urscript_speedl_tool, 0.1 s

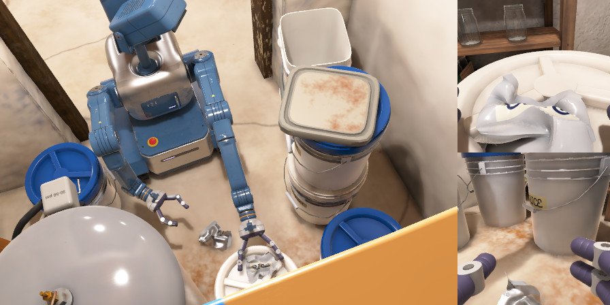R -370 1776 674, 85 20 -50, -51 0 -86, 66, tips 0 -42 146, 12 40 146, -12 40 146. L -43 1612 430, 24 21 -95, -97 12 -22, 126, tips 0 75 145, 12 -74 147, -12 -74 147. Camera 2024, -8 88 47, 100 9 0

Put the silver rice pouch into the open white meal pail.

speedl(in_tool([0.000, 0.000, 0.000, 0.00, 0.00, 0.00]), a=5) # right
rq_move(123) # right
set_thumb([0.000, 0.000, 0.000]) # right
set_index([0.000, 0.000, 0.000]) # right
set_middle([0.000, 0.000, 0.000]) # right
speedl(in_tool([-0.015, 0.000, 0.000, 0.00, 0.00, 0.00]), a=5) # left
rq_move(0) # left
set_thumb([0.000, 0.000, 0.000]) # left
set_index([0.000, 0.000, 0.000]) # left
set_middle([0.000, 0.000, 0.000]) # left
